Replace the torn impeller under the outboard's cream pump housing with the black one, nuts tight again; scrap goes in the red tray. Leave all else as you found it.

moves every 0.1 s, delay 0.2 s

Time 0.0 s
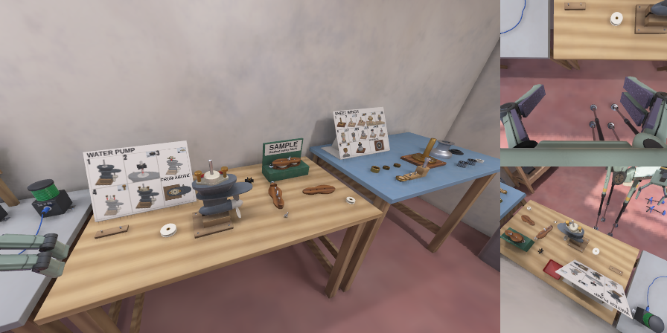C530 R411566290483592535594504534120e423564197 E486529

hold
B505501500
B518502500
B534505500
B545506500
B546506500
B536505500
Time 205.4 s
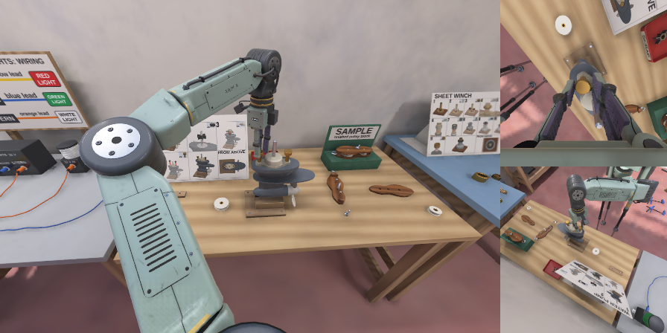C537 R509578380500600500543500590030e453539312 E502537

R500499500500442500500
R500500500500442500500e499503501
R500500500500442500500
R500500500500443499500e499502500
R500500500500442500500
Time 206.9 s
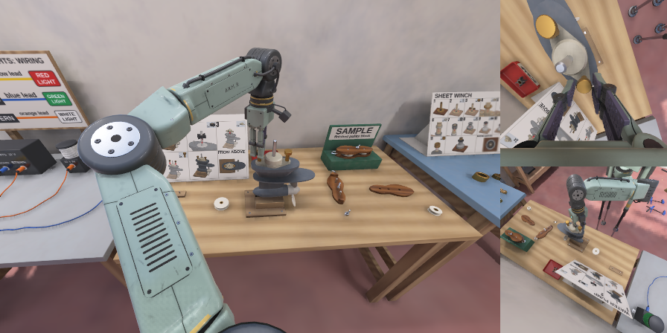C537 R509577380500600500465500406030e454538312 E502537

hold
hold
R500500499500508500470
R500499499500519500500
R501500500500536500500
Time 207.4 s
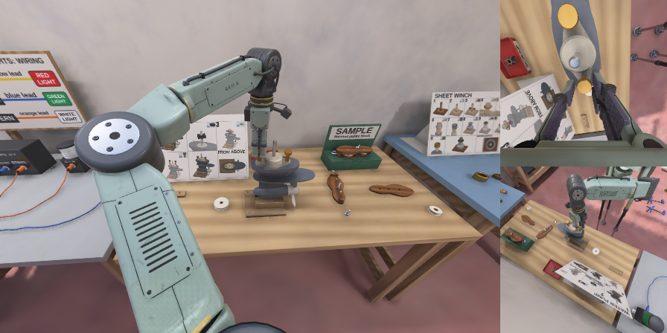C537 R509577380500600500485500401030e454536311 E502537

R501500500500549500500
R501500500500556500500e499513507
R501500500500558500500
R500500500500558500500e499512506
R500500500500557500500
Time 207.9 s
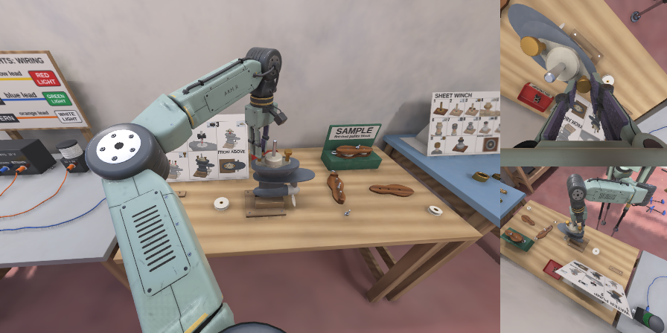C537 R509577380500600501427500432024e453542314 E502537

R500500500500557500500e501509506
R500500500500557500500
R500500500500558500500e500500500
R500500500500557501500e501497499
R500500500500558501500e501501501
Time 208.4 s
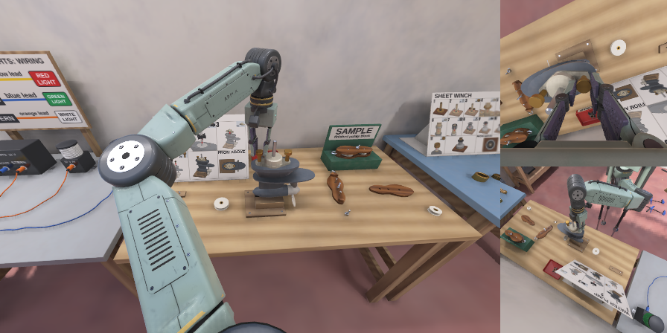C537 R509577380501600500408500539024e452548317 E502537

R500500500500558500500e500498499
R500500500500557500500e500497499
R500500500500559500500
R500500500500558500500e500498499
R500500500500557500500e500495497
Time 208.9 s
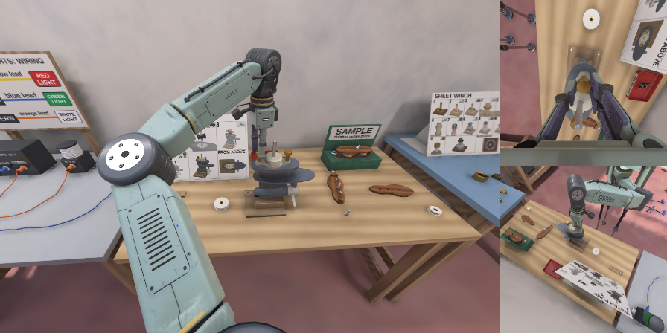C537 R509577380500600500488500599024e453547316 E502537

R500500501500558500500
R500500501500557500500e500499499
R500500501500557500500e499496498
R500500501501557500500e499502501
R500500501500557500500e500501500
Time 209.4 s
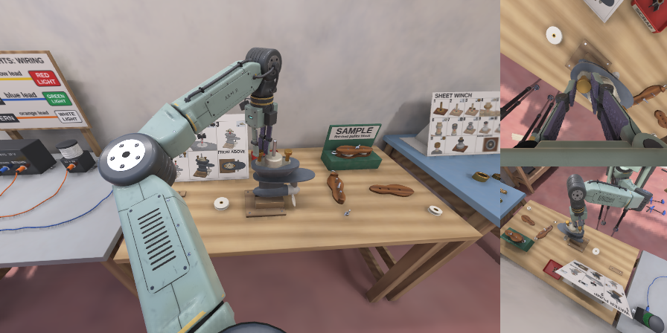C537 R509577380500600500580500560024e453548317 E502537

R500500501500557500500e500497498
R501500501500557500500e500501500
R501500501500553500500
R501500501500535500500
R501500501500514500500
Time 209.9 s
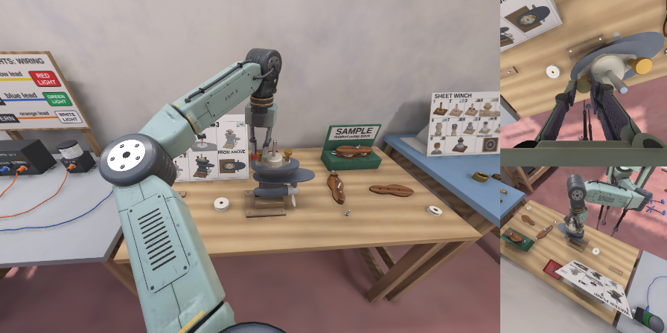C537 R509577380500600500593500462024e453548317 E502537

hold
hold
R501500501501491499515e499496498
R501500500501481499506
R501500501500465500500e500492496
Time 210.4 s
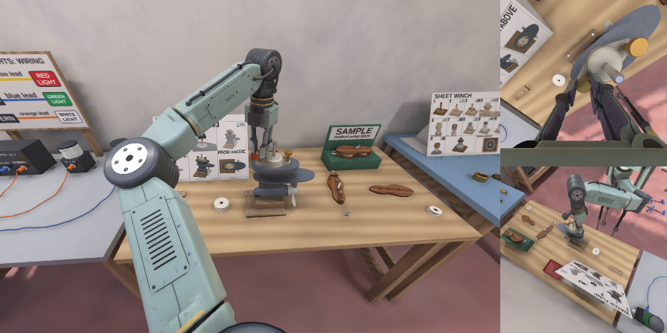C537 R509577380500600500583500444024e453550318 E502537

R500501500500451500500
R500500500500443500500e500488494
R500500500500443500500
R500499500500443500500e501486494
R500500500500442500500
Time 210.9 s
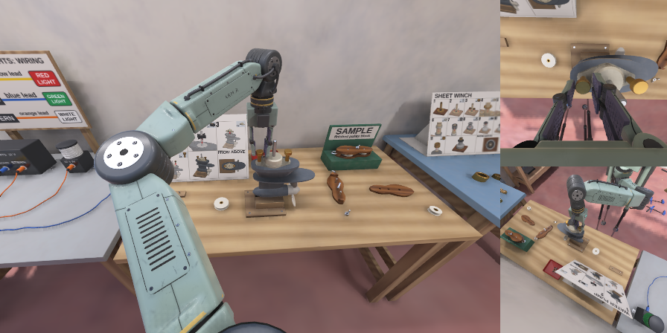C537 R509577380500600500598500518030e453546316 E502537

R499500500500442500500e501485493
R500500500500442500500
R500499499500442500500
R500500500500442499500e500498498
R500500500500442500500
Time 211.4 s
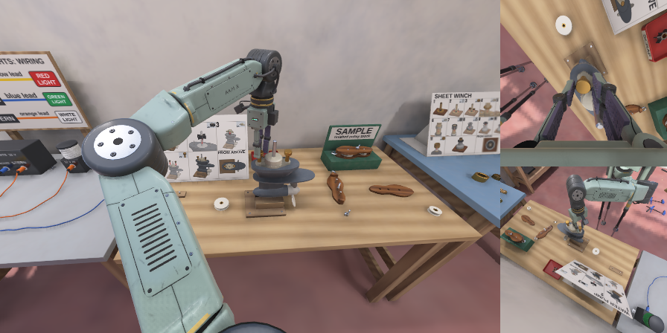C537 R509578380500600500534500594030e453540313 E502537

R500500500500443500500e499502500
R500499500500442500500
R499500500500442500500e499503501
R500500500500441500500
R501500500500442500500e500501501
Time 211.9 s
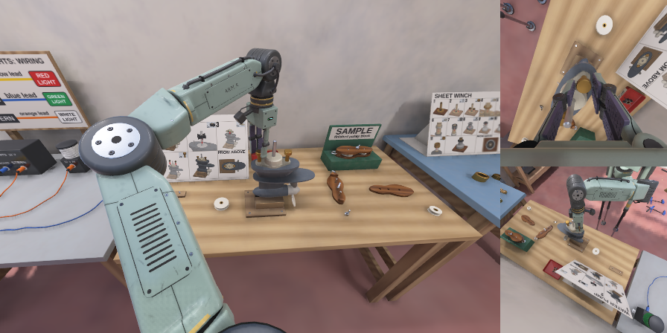C537 R509577380500600500436500577030e453538312 E502537

R500500500500443500500
R500500500500442500500e500499499
R499500500500443500500e499503501
R500500500500442500500
R500500500500442500500e500502501
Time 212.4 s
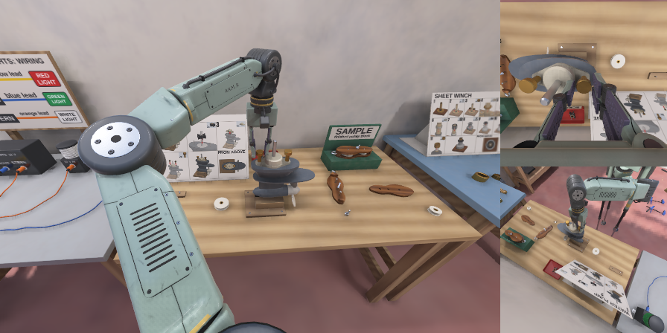C537 R509577380500600500401500483030e454538312 E502537

R500500500500443500500
R500500500500442500500e500501500
R500500500500445500500
R500500500500466500500e499501500
R500500500500487500500
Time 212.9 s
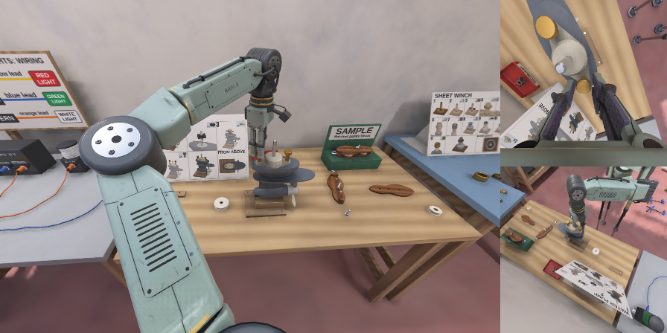C537 R509577380500600500465500406030e454538312 E502537

hold
R500500500500500500500
R500500500500501500470
R500500500500508500500
R500500501500518500500
R500500501500534500500
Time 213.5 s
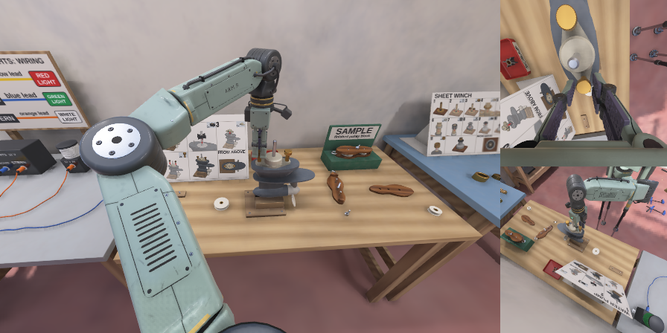C537 R509577380500600500484500401029e453539312 E502537

R500500500500549500500e498511505
R500500500500557500500
R500500501500558500500e499512505
R500500501500558500500
R500500501500558500500e500511505
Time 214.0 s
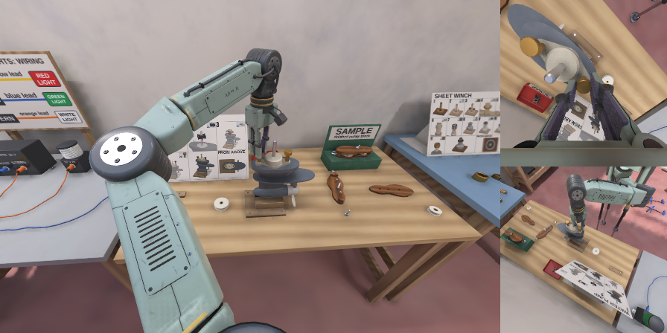C537 R509578380500600500420500439024e453544315 E502537

R500500501500557500500
R500500501500558500500e499500499
R500500501500557500500e499496497
R500500501500557499500
R500500501500557500500e500499499
